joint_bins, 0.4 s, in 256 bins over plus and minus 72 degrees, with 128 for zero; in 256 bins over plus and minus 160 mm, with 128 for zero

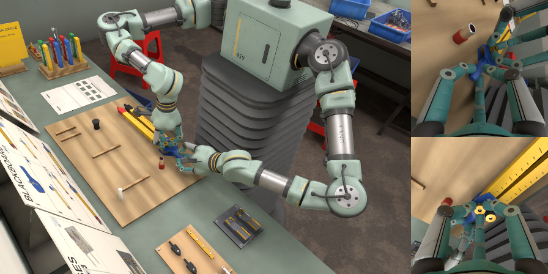R joints 82 24 -100 120 -134 99 52, 382 -64 848, 0 0 -100, -97 -24 0, 14, tips 0 -15 146, 14 7 146, -13 8 145. L joints 43 46 -78 120 -115 32 -34, 363 3 830, 9 -86 -50, 4 -49 87, 14, tips 0 15 147, 14 -8 147, -13 -7 147. Torso joints 360. Base. Camera 856 556 1586, -54 -51 -67, -74 66 10

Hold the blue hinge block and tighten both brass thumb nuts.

126 128 130 128 127 130 138 1 128 128 128 128 128 128 127 128 129 128 128 128 128 128 128 128 51 128 128 128 128 128 128 128 128 128 128 128 128 128
